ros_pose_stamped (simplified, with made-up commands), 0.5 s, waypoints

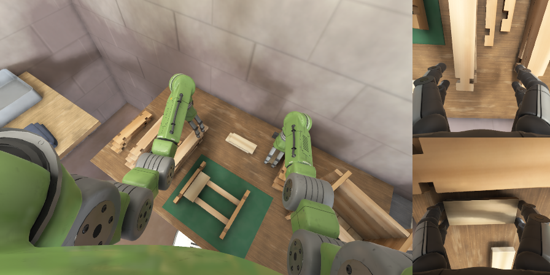R 557 -227 11, 0 0 -100, -93 36 0, 126, tips 18 -73 146, 18 73 146, -18 73 146, -18 -72 146. L 552 209 106, 0 1 -100, 34 94 1, 126, tips 18 70 147, 18 -72 147, -18 -72 147, -18 71 147. Base. Head 13 60. Camera 99 14 844, 48 11 -87, 22 -97 0
right_pose: {position: {x: 0.5575, y: -0.2274, z: 0.0110}, orientation: {x: 0.566, y: -0.824, z: 0.000, w: 0.001}}
right_gripper: {position: 0.1261}
right_thumb: {thumb_x: 0.0184, thumb_y: -0.0734, thumb_z: 0.1464}
right_index: {index_x: 0.0184, index_y: 0.0725, index_z: 0.1460}
right_middle: {middle_x: -0.0184, middle_y: 0.0731, middle_z: 0.1458}
right_ring: {ring_x: -0.0184, ring_y: -0.0721, ring_z: 0.1461}
left_pose: {position: {x: 0.5523, y: 0.2086, z: 0.1059}, orientation: {x: -0.170, y: -0.985, z: -0.006, w: 0.002}}
left_gripper: {position: 0.1258}
left_thumb: {thumb_x: 0.0184, thumb_y: 0.0701, thumb_z: 0.1467}
left_index: {index_x: 0.0184, index_y: -0.0718, index_z: 0.1466}
left_middle: {middle_x: -0.0184, middle_y: -0.0718, middle_z: 0.1466}
left_ring: {ring_x: -0.0184, ring_y: 0.0712, ring_z: 0.1465}
base: {forward: 0.0000, left: 0.0000, turn_left: 0.000}
head: {pan: 0.225, tilt: 1.051}

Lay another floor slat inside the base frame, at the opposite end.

right_pose: {position: {x: 0.5573, y: -0.2275, z: 0.0212}, orientation: {x: 0.566, y: -0.824, z: 0.000, w: 0.001}}
right_gripper: {position: 0.1121}
right_thumb: {thumb_x: 0.0184, thumb_y: -0.0627, thumb_z: 0.1498}
right_index: {index_x: 0.0184, index_y: 0.0527, index_z: 0.1511}
right_middle: {middle_x: -0.0184, middle_y: 0.0521, middle_z: 0.1513}
right_ring: {ring_x: -0.0184, ring_y: -0.0516, ring_z: 0.1510}
left_pose: {position: {x: 0.5621, y: 0.0602, z: 0.1018}, orientation: {x: -0.165, y: -0.986, z: 0.001, w: -0.003}}
left_gripper: {position: 0.1261}
left_thumb: {thumb_x: 0.0184, thumb_y: 0.0836, thumb_z: 0.1416}
left_index: {index_x: 0.0184, index_y: -0.0821, index_z: 0.1419}
left_middle: {middle_x: -0.0184, middle_y: -0.0821, middle_z: 0.1419}
left_ring: {ring_x: -0.0184, ring_y: 0.0824, ring_z: 0.1419}
base: {forward: 0.0003, left: 0.0000, turn_left: 0.000}
head: {pan: 0.216, tilt: 1.048}
